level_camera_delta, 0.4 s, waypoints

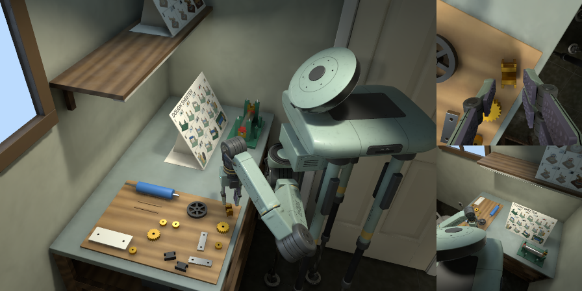R 74 997 968, 0 100 0, 99 0 17, 34. Base. Camera 1082, 2 61 79, 100 -3 0

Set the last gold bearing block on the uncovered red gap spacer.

R499546500500499500500 B500500500
